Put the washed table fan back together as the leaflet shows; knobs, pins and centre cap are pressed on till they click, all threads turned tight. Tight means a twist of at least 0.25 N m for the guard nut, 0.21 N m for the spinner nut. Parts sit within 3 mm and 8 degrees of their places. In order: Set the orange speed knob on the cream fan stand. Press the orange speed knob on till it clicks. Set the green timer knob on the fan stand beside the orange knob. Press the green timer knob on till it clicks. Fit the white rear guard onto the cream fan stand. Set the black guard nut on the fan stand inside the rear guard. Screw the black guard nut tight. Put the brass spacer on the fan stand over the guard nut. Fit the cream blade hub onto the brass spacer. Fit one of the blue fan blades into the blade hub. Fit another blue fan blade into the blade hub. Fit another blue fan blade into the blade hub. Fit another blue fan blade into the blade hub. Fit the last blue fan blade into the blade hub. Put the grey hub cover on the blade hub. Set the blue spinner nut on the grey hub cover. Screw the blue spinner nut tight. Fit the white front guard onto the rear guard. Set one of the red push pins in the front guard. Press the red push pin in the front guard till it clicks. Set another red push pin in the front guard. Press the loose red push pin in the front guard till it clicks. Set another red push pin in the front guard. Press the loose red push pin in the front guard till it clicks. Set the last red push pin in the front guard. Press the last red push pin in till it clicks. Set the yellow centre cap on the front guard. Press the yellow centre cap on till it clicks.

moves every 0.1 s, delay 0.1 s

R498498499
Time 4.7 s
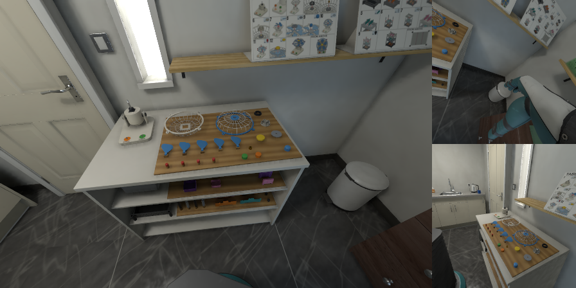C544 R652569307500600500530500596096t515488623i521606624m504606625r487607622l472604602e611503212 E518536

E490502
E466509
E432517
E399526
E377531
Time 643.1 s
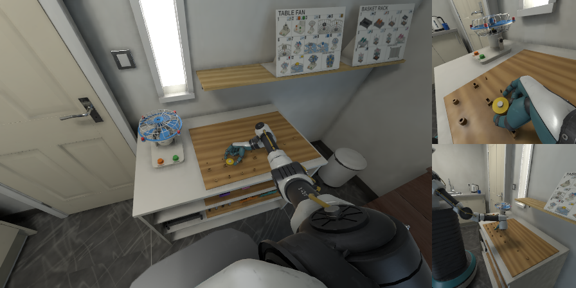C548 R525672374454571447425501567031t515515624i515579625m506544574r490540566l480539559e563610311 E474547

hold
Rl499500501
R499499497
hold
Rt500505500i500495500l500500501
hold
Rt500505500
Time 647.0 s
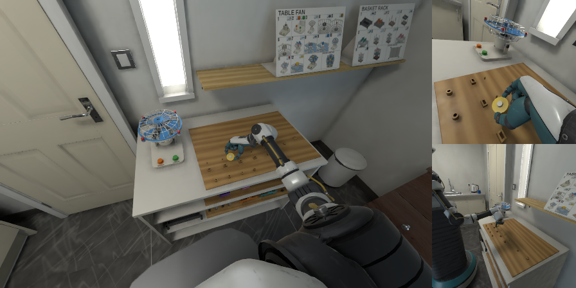C548 R525663376476596483418489556023t515520624i515573625m506544567r490541560l478541554e576618294 E474547

R498498498520496491500
R498498498520496490500
R498499498520496490500
R498499498519496491500
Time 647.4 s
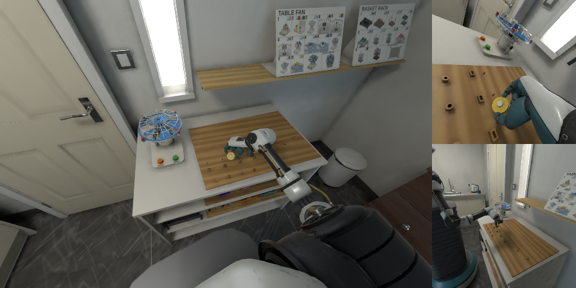C548 R525663376488599507414486548023t515520624i515573625m506544567r490541560l478541554e577621286 E474547

R499500498519496491500
R499500499520495491500
R499500499520496490500
R499500499520496490500
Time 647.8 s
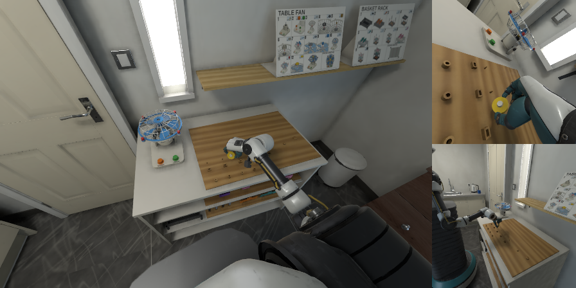C548 R525663377498595532409485539023t515520624i515573625m506544567r490541560l478541554e576625279 E474547

R498500499519496491500
R499500499520495491500
R499500499520496491500
R499501499520496490500
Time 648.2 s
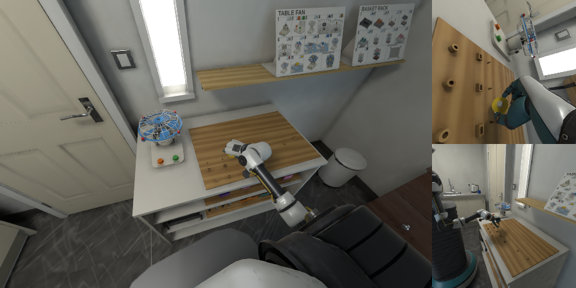C548 R525663378506584555406486531023t515520624i515573625m506544567r490541560l478541554e574629271 E474547

R499501499520496490500
R499502499520496490500
R499503499520496491500
R499503500519496491500
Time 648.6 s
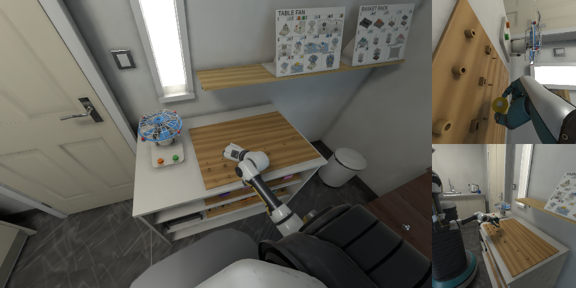C548 R526663379512566574403491523023t515520624i515573625m506544567r490541560l478541554e570631263 E474547

R500502500520496491500
R500503499519496491500
R500504500515497493500
R500505501510498495500
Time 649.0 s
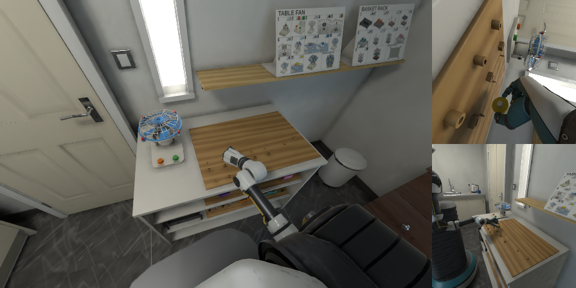C548 R526664379514544589401497516023t515520624i515573625m506544567r490541560l478541554e567633258 E474547

R500507502505499497500
R499509501
R498509500
R499509499
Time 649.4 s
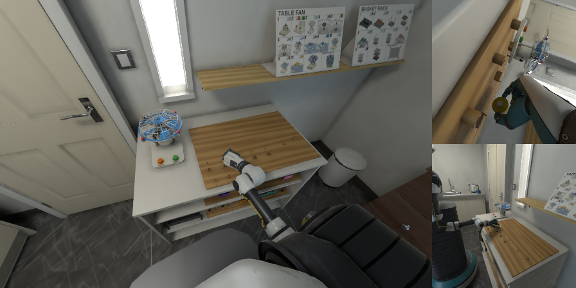C548 R526667380514538592401500515023t515520624i515573625m506544567r490541560l478541554e566633258 E474547

hold
hold
R499499500
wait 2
R499500500
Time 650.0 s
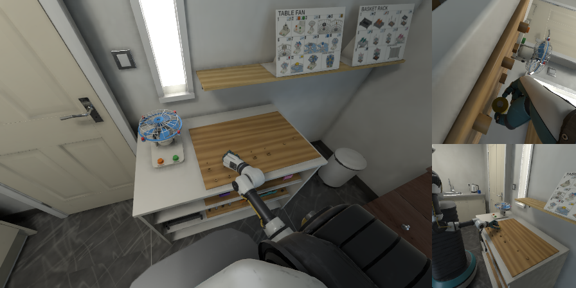C548 R526669380514538592401500515023t515520624i515573625m506544567r490541560l478541554e565633258 E474547

R499501499
R499502498
R499501497
R499501496
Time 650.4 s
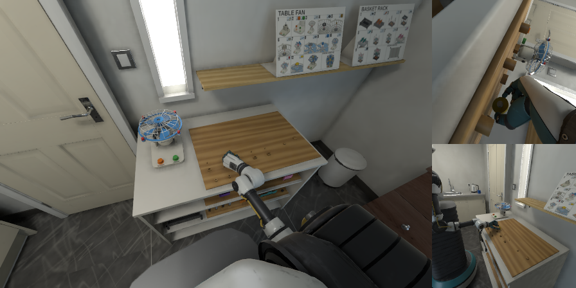C548 R526670379514538592401500515023t515520624i515573625m506544567r490541560l478541554e565634258 E474547

R499501496
R499501497
R499501498
hold
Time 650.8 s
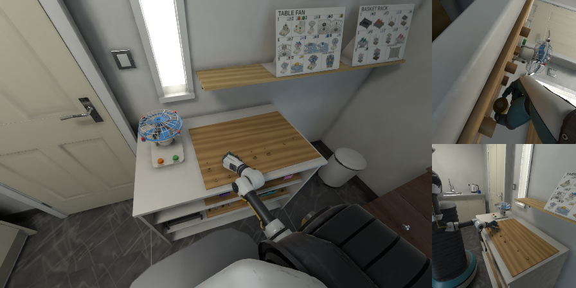C548 R526671378514538592401500515023t515520624i515573625m506544567r490541560l478541554e565634257 E474547

R499500499i500497500
Rt500501500i500499500
Rt500499500i500501500
Rt500496500i500503500
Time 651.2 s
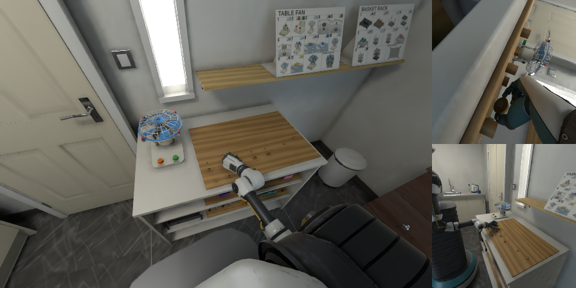C548 R526671378514538592401500515024t515520624i515574625m506544567r490541560l478541554e565634257 E474547

Rt500495500i500505500
Rt500493500i500507500m500500503r500500502l500499502
Ri500505500m500500505r500500503l501499504
Rm500500505r500501503
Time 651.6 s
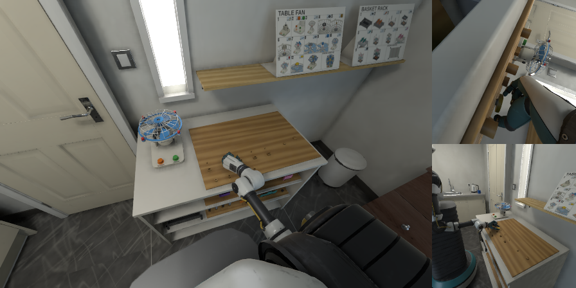C548 R526671378514538591401500515032t514514624i515580625m506543569r490541561l478540555e565634257 E474547

Rm500500504r500500502l501499503
Rr500500502l500500502
hold
Rr500500502l500500501
R499497499r500499501
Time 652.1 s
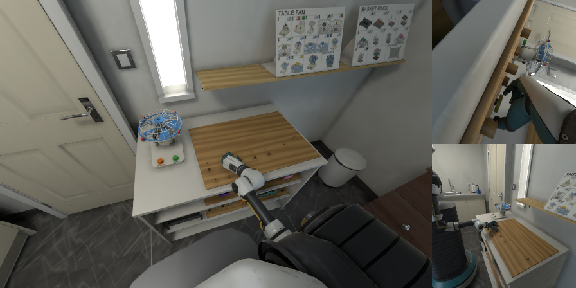C548 R526671378514538591401500515035t514512624i515581625m506543574r490541565l479539559e565634257 E474547

R499492498r500499501
R499486498
R499481498
R499480498
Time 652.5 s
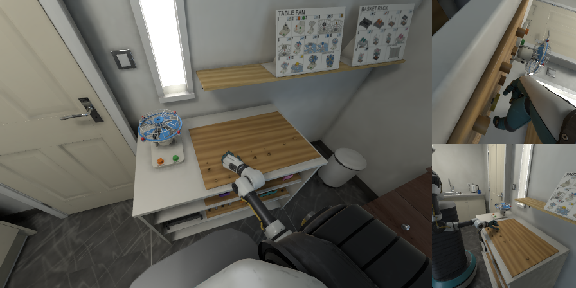C548 R526667378514538591401500515035t514512624i515581625m506543574r490540566l479539560e566633256 E474547

R499481497
R499482497
R499487498
hold
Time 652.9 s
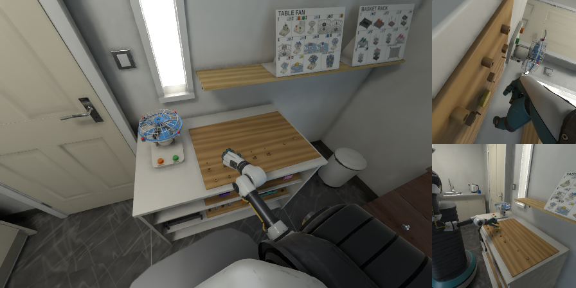C548 R526661377514538592401500515035t514512624i515581625m506543574r490540566l479539560e568633255 E474547

hold
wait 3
R498500501
hold
hold
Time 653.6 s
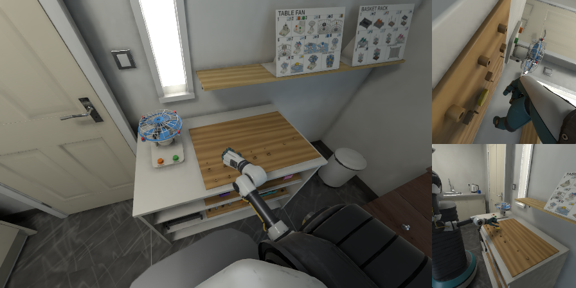C548 R525661377514538592401500515035t514512624i515581625m506543574r490540566l479539560e567633256 E474547

hold
hold
Rt501498501i501504501m500500505
Rt500490501i503512501m499504522
Rt500482500i505519500m499527543
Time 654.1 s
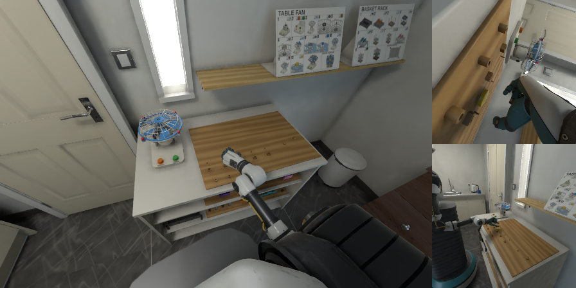C548 R525661377514538591401500515041t515509625i516586626m506543582r490540566l479539560e567633256 E474547

Rt500480498i506519498m500552544
Rt501485498i504512498m501556527
Ri504506498m501538507
Ri502502500m501517500
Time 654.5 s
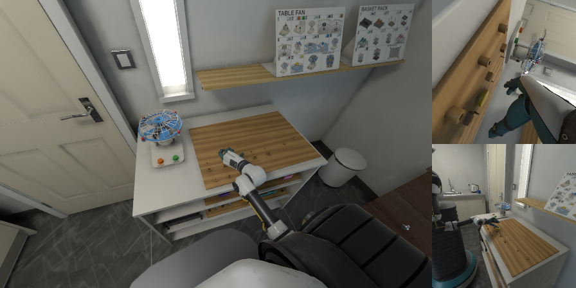C548 R525661377514538591401500515096t515489623i522605624m506596626r490540566l479539560e567633256 E474547

hold
R499498500499501500500t499506501i500492501m500493500
R498495500491506502500t499517501i500484501m500488500
R498491501483511504500i500486501m500488500
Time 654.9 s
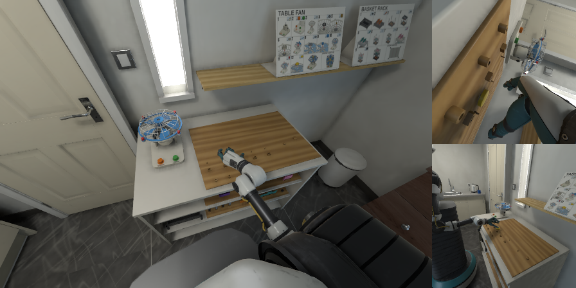C548 R525661377516541590401500517088t515495624i523597625m506598625r490540566l479539560e566633256 E474547

R498490501477516508500t500513500i500488500m500488500
R499492502477517511500i500490500m500488500
R500495502477517513500t500508500i500496500m500490500
R500495502477516514500t500506500i500496500m500495500
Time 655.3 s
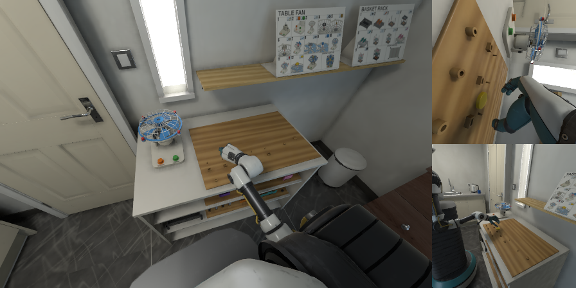C548 R526660377525564573406497535062t515507624i523584625m506585625r490540566l479539560e563634260 E474547

R500495502477516514500i500499500m500499500
R500496502477517514500t500506500i500496500m500499500r500500498l500500498
R501496502477517514500t500502500i500499500m500498500r500499500l501500500
R501497502477517514500t500499500m500499500r500500501
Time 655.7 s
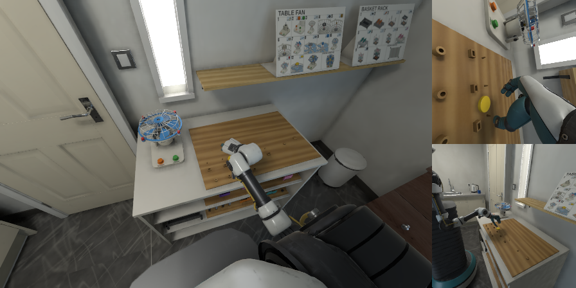C548 R526659377524586545417494555053t515514624i523581625m506582625r490540565l479539559e562633269 E474547

R502496503478516514500l500500501
R502497502478516514500
R502497502480516516500
R502498501483516517500
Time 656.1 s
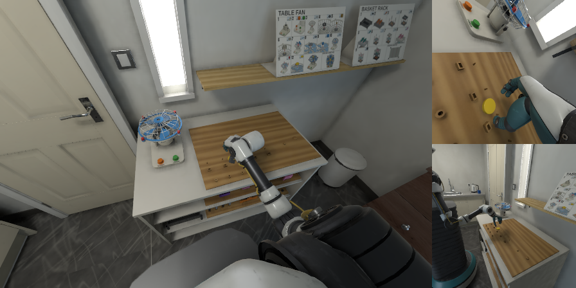C548 R526659376511599511433499574054t515512624i523581625m506581625r490540566l479539560e564629282 E474547

R502498501489511513500
hold
R499498499499501502500
hold
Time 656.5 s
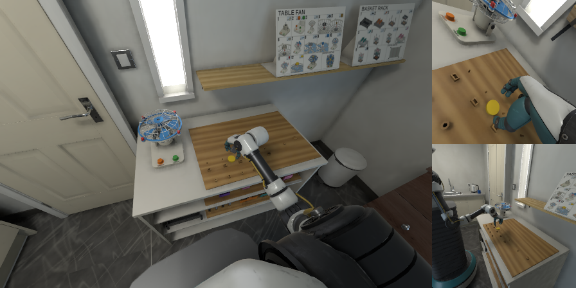C548 R526659376500600500441500580054t515512624i523581625m506581625r490540566l479539560e568626284 E474547

R499498499
hold
hold
hold
R500498499
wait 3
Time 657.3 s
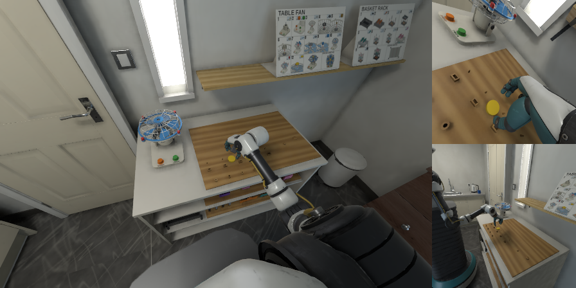C548 R527659376499600500441500580054t515512624i523581625m506581625r490540566l479539560e568626284 E474547

R500509500
R499518501
R499524501
R499522501
R499519500
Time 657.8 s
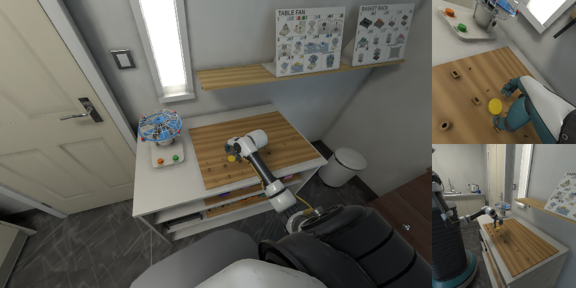C548 R526666377499600500441500580054t515512624i523581625m506581625r490540566l479539560e566628283 E474547

R500517499
R499510499
hold
hold
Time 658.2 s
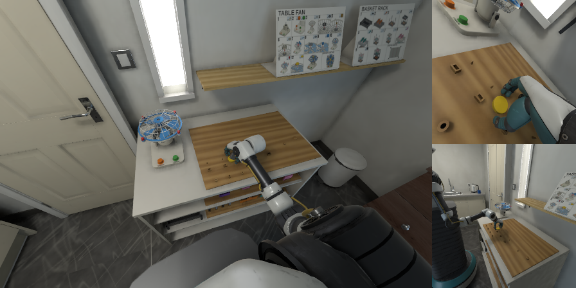C548 R527672377499600500441500580054t515512624i523581625m506581625r490540566l479539560e564628282 E474547

Rt500505500i500495500m500495500
hold
Rt500505500i500495500m500495500
Rt500504500i500495500m500495500
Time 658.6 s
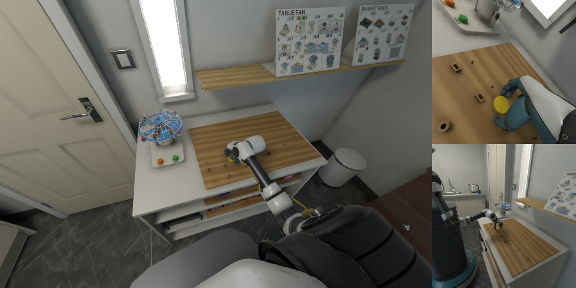C548 R526672377499600500441500580046t515516624i523577625m506577625r490540566l479539560e564628282 E474547

Rt500504500i500495500m500495500
Ri500495500m500495500
Rt500504500i500495500m500495500
Rt500501500i500499500m500499500
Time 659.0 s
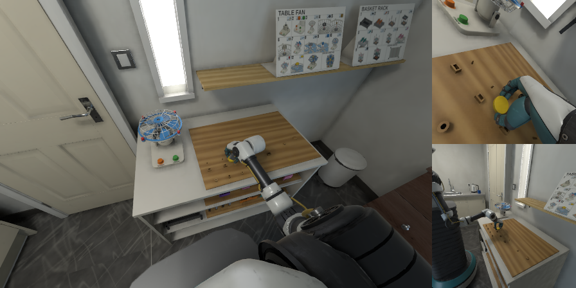C548 R526672377499600500441500580039t515519624i523573626m506572626r490540566l479539560e564628282 E474547

Rt501506499i500498499m500498499r500500499l500500499
Rt501512498i500495499m500496498r500500497l501500497
Rt501515497i499493498m500494497
Rm500494498r500500497
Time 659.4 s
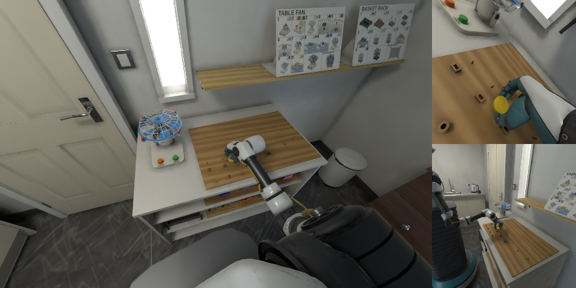C548 R526672377499600500441500580036t515520624i524572625m506571625r490540564l479539558e564628282 E474547

Rt501514497i499492498m500493498r500500497l501500497
hold
Rr500500497
Rr500500497l500500498
